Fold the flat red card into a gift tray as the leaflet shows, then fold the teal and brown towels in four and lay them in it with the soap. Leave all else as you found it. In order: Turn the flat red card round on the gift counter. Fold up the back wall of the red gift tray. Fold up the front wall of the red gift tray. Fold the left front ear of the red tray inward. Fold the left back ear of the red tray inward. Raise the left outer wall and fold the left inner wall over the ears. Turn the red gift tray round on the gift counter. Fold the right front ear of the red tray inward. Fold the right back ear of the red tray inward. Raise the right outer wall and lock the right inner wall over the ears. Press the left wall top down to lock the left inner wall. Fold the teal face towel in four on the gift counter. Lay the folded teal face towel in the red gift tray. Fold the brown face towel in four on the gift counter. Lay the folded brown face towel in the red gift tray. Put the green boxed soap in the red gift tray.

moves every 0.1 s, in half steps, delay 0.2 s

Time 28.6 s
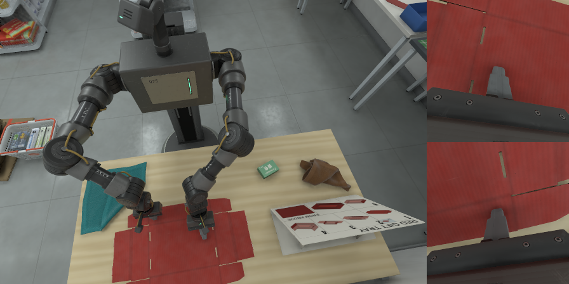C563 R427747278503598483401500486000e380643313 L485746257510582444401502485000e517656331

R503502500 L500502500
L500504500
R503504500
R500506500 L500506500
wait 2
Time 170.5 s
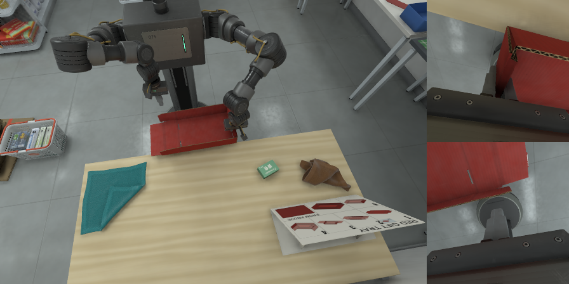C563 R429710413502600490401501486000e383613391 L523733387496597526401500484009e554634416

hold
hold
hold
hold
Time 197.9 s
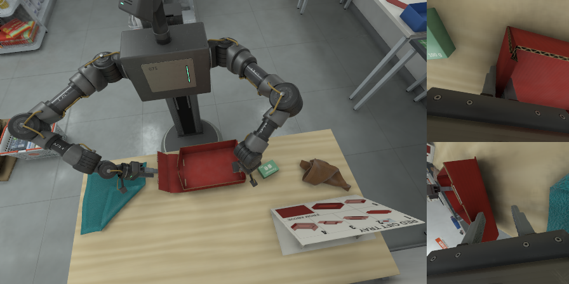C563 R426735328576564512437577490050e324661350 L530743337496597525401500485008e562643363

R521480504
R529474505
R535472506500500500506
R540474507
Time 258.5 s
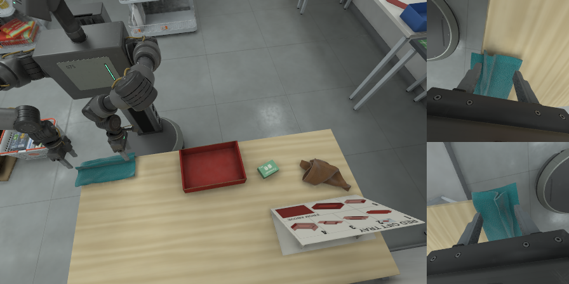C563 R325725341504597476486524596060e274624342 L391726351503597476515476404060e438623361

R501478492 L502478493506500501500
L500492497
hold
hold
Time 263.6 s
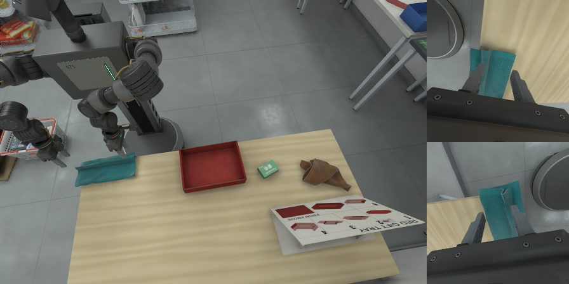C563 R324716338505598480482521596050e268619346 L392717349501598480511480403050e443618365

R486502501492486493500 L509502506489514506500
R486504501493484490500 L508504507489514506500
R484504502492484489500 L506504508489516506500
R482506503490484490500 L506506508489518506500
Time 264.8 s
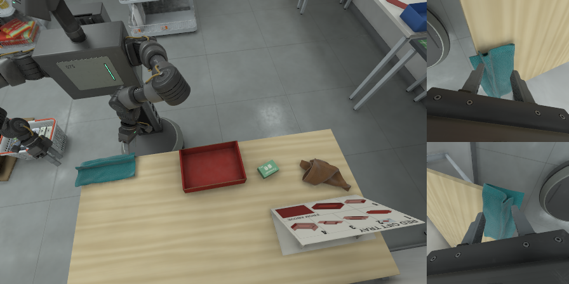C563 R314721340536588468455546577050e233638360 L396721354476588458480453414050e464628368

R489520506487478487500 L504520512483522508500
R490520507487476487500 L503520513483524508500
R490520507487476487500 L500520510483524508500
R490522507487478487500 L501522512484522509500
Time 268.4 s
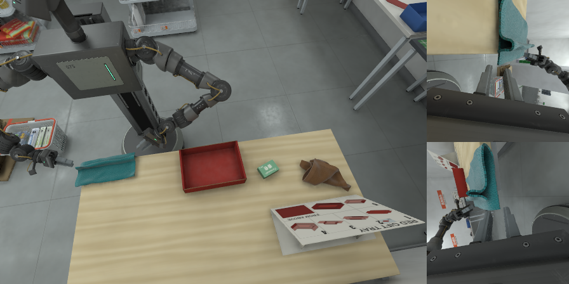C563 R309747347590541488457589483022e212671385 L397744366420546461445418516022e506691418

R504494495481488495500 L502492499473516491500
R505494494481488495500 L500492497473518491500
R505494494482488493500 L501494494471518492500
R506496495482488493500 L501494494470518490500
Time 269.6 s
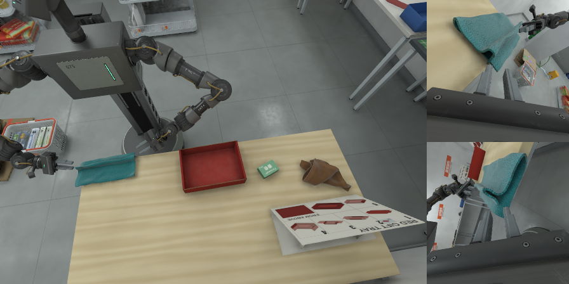C563 R313744344596527497477576440022e216675379 L397740362414539466451458576022e506689417

R508496497486492495500 L500500490478514494500
R508496497486492495500 L500502490480512493500
R506498498488492497500 L498502491482512493500
R506498498488494497500 L497502492482510493500
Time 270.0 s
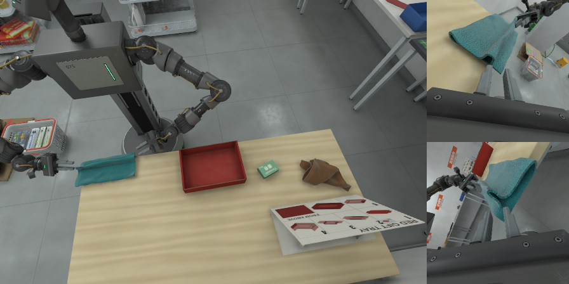C563 R314744343597523501484570430022e218675376 L397740360413538469458475587022e506688414

R507498500490494497500 L498502491484508495500
R507498500492494496500 L498502491488508497500
L499500496493504498500
hold
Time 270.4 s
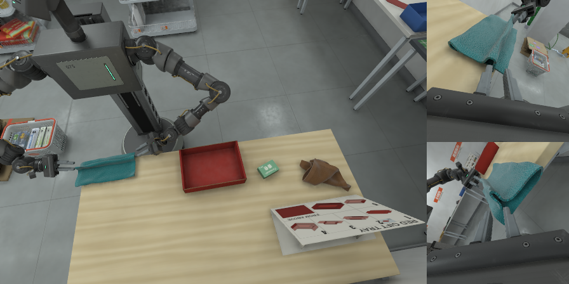C563 R316743342598521504490563423022e220676374 L396741358412537471464489593022e505688412

L500500500
hold
hold
R506500501 L494502499
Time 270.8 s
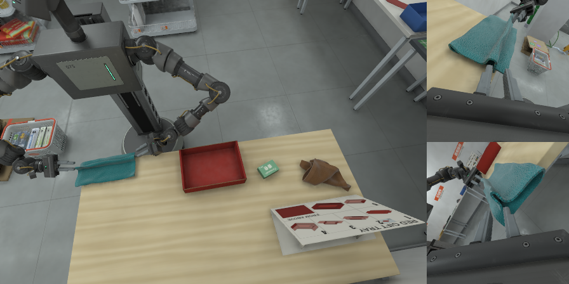C563 R316743342598520505490563423022e220677374 L396741358412538470464490593022e505688412

R514502502 L488506497
R520504503 L482508493500502500500
R524504502 L480508493
R526504501 L478508491
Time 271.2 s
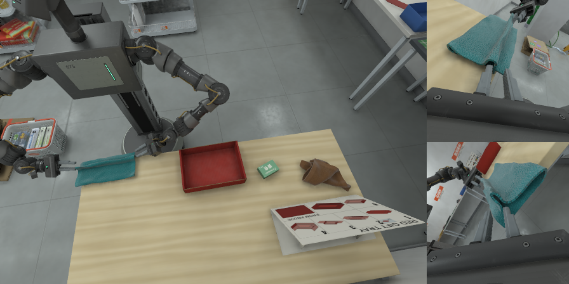C563 R318743343598521504490563423022e220677373 L394741357412538470464490593022e504689411

R524504502498500501500 L478510491
R520504503 L482508493
R517502502 L485506497
L490504497
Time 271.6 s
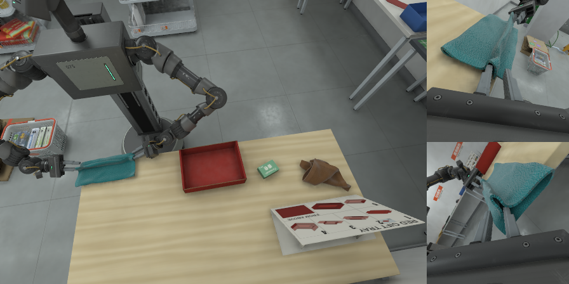C563 R323744343598521504490563423022e223679371 L390744356412538471465490593022e501692407

R503502500
hold
R500500500
R500498500500500500495 L500498500500500500495
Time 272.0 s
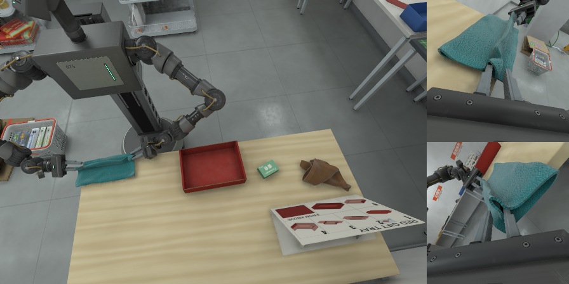C563 R325745343598521504490563423022e224680370 L388744355412538471465490593022e499693406

hold
R500500500
R500500500500500500495 L501500502500500500495
hold
R500500500500500500496 L500500500500500500497
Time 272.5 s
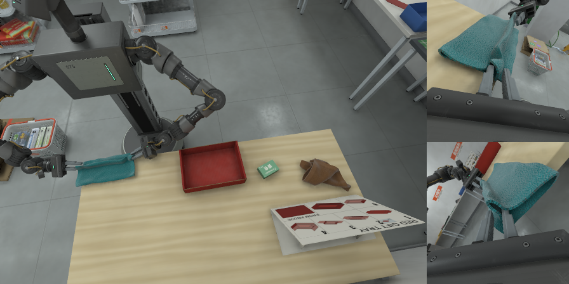C563 R325745343598521504490563423017e224679370 L388744355412538471465490593017e499693406

hold
R500500500500500500497 L500500500500500500497
hold
hold
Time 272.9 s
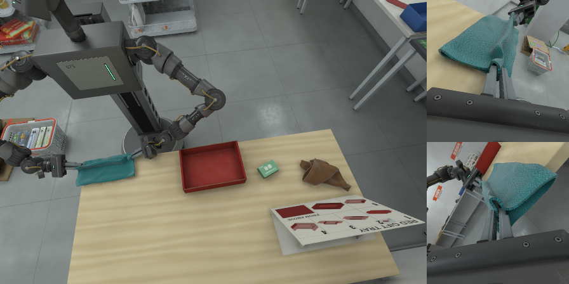C563 R325745343598521504490563423007e224680370 L388744355412538471465490593008e499693406

hold
L500500500500500500497
hold
hold
L500500500500500500505
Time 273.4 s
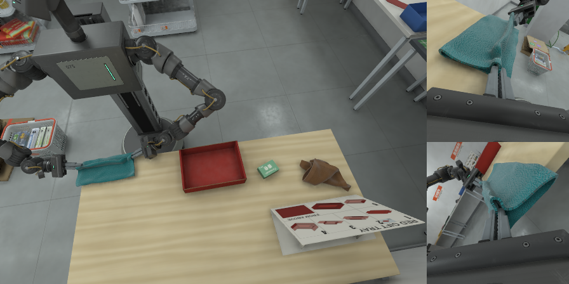C563 R325745343598521504490563423003e224680370 L388744355412538471465490593003e499693406

hold
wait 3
R500498500503502500500 L498498501503498500500
R498496501507502502500 L500496500507496502500
R500492503512502503500 L500492500516494505500
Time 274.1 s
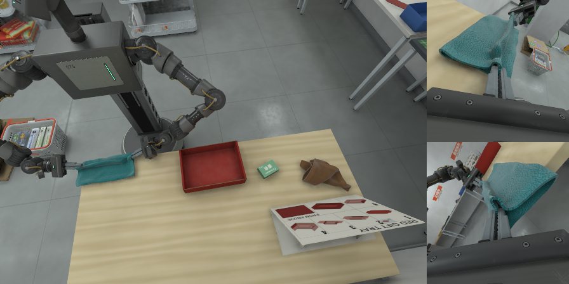C563 R325745343598521504490563423003e224679370 L388744355412538471465490593003e499693406

R501486502517504502500 L500488500523492507500
R501484502522506503500 L500484500529488508500
R500482500525506503500 L500484497532486509500
R500482500526506505500 L500484497533484510500
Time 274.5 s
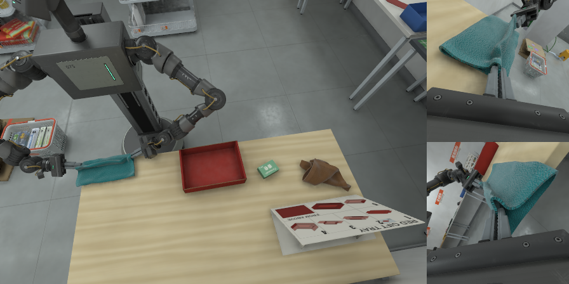C563 R325743343597522504487569428003e223678371 L388743355412538471462479590003e500693406

R498482501526506505500 L500484497533486510500
R498482501526506505500e496482501 L500484497533486510500e502486493
R500482500526506505500 L500482497533486510500
R500484500525506506500 L500484497532484509500
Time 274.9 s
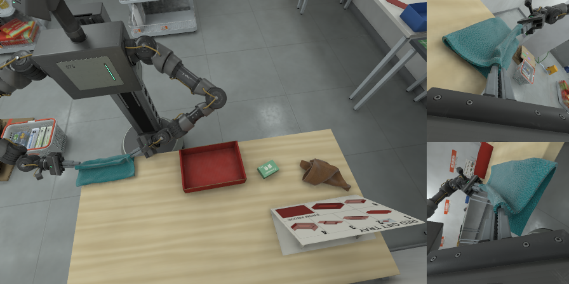C563 R325739343597524504482581444003e221676372 L388739355413539471455456577003e500691406

R500484500525508506500 L499484496533484507500
R500482500525508506500 L499484496533486507500
R499482498525508506500 L499482496532486509500
R499482498525508506500 L499484496532484509500
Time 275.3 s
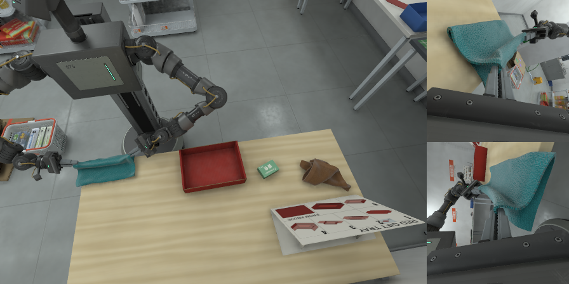C563 R325736343596527504476589461003e220672373 L388736354413541471450436559003e501689405

R500482497525508506500 L501484494532484509500
R499484496525508506500 L501484494532486509500
R501484494525510506500 L500484493532484509500
R501482494523510507500 L500484493533484507500
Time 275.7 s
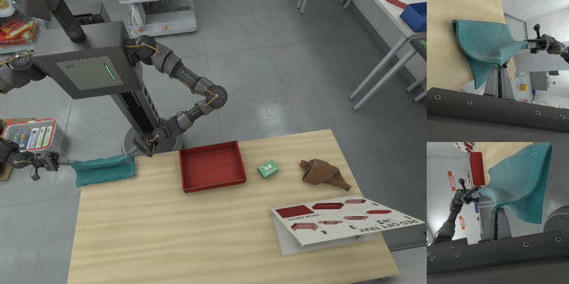C563 R324732343595531503470593480003e218670374 L388732353414543471449422536003e501687403

R500482493523510507500 L500486493532484506500
R500484493523510507500 L500486493530484507500
R500484493523512507500 L500484493529484508500e500484490
R500484493523512507500 L501486492529486508500
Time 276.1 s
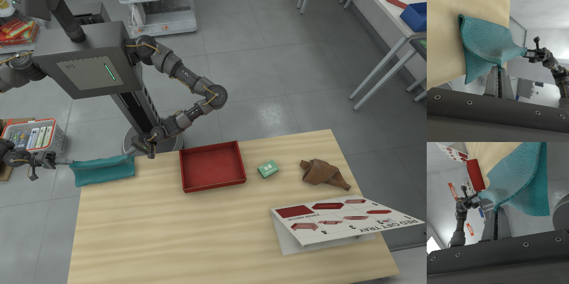C563 R324728341593536502464593501003e217667375 L388729351415545472451413507003e500684401

R501484492522510506500 L501486492528486507500
R501484492520510507500e500486497 L501486492528486507500
R501484492519510505500e500484497 L501484492525486506500
R500484493519510505500e500484497 L501486492525486506500
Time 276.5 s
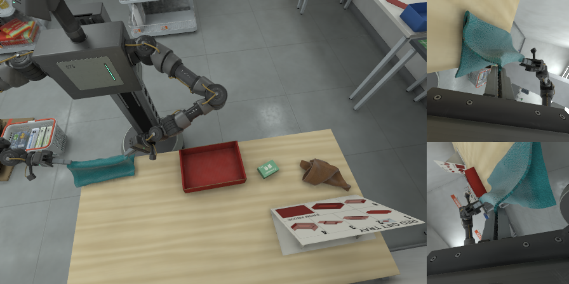C563 R324725340592539501461590518003e217665375 L388726349416546472456411486003e500682400

R500486493519510505500 L501488492525486506500
R501486492519510505500 L500486490523486507500
R503486490518510504500 L500486490522486506500
R503486490516510505500 L502488489522488506500
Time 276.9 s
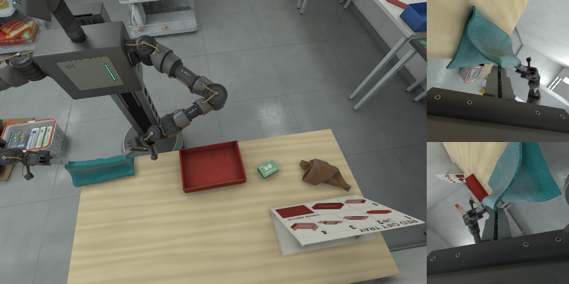C563 R324721338590543500459584536003e217661375 L388723347417548472464415462003e500679398

R500486490516510505500 L502486489522488506500
R499486488516510505500 L502486489522488506500
R500486487516510505500 L502488489521488504500
R500486487515510503500 L502488489521488504500
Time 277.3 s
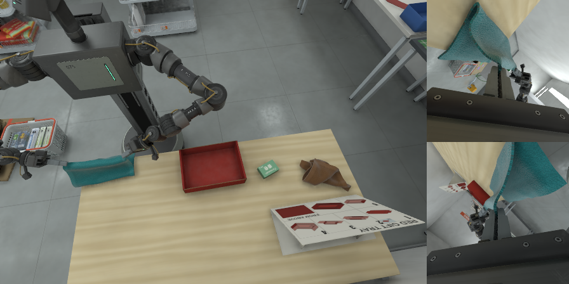C563 R325719336589546499460578548003e217660374 L388720345417549473471420448003e499678397

R502488489515510503500 L503488490519488505500
R502488489512510503500 L503490490516490505500
R500490490511508504500 L503490490514490505500
R500494493508506504500 L501494492510494503500
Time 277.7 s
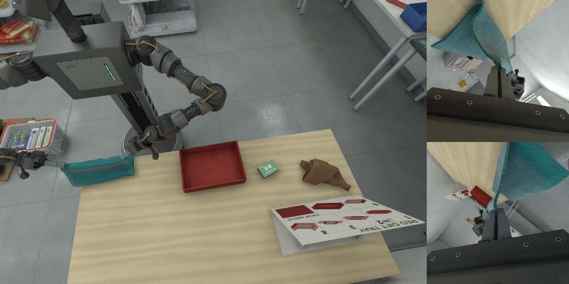C563 R325716333587548498462571559003e218658373 L389718343418550473479428434003e499676395

R501496494 L501496494506496501500
L502498499503498500500
hold
hold
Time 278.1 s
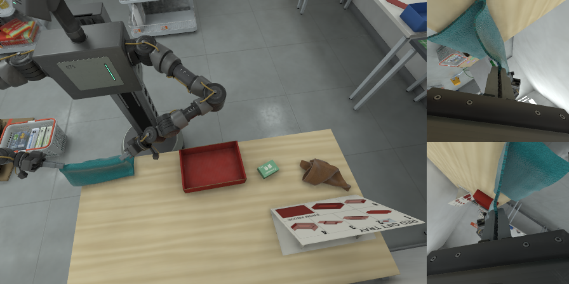C563 R325715332586550497463567565003e218657372 L389716341418550473484433427003e498675394

hold
R500500503 L500502503
R499502506 L499502506
R497506510 L498506511
R497510515499500498500 L498508514
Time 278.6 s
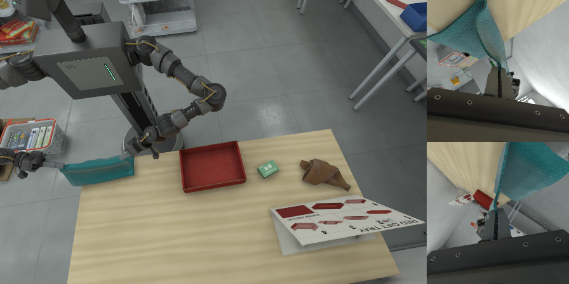C563 R325715332586550497463567565003e218657372 L389716341418550473484433427003e498676394

R496514521498498497500 L496512518497500500500
R495518524496498498500 L497516522496500498500e504506509
R495524524493496498500 L497522525495500496500e506508511
R497526525492496496500 L497524525492500496500e504514512
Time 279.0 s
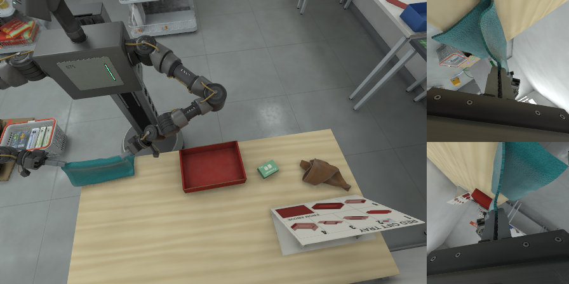C563 R325717335587549497463568564003e217659374 L388718345418550472484433428003e499677396

R497528525490496497500 L494526525490502497500
R495528524489494496500 L495526524490504497500
R494528522486492495500 L496526521488504497500
R495530519482490496500 L495528519485506497500
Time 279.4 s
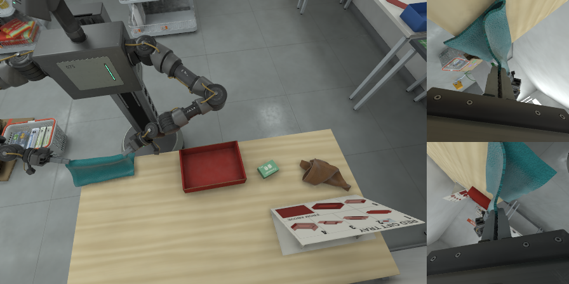C563 R324724341588547497463573557003e215663377 L387724351419550470481428433003e500681399

R496532518478490494500 L495530519481508495500
R498534517477490493500 L496532518479508496500
R497536515478490494500 L497532515479510496500
R497536512478490494500e505512494 L498534514478510494500
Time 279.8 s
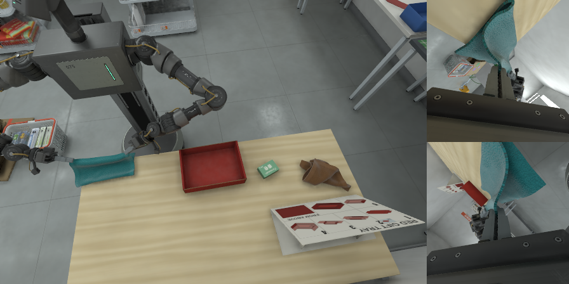C563 R323730345590543497462581545003e215666378 L386730354419549468476422443003e500685401

R497534510478490494500e508518494 L498534511478508494500
R498534507475490494500e508520494 L499534508478508494500
R499534508478490494500e505520496 L499532506478508494500
R499530506479492496500e508524497 L499530506479508496500
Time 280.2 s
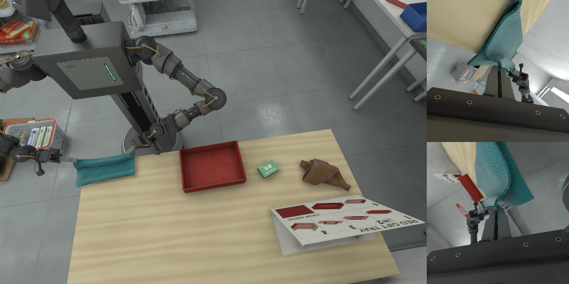C563 R323737347592539497463589527003e216669378 L386737357418546466469415458003e500692405

R499524506482494496500e508520497 L499524506484506495500
R500520503485496497500e506512495 L500518503486504495500
R500514503490496497500 L500512503490502497500
R500508500 L498508501494502499500
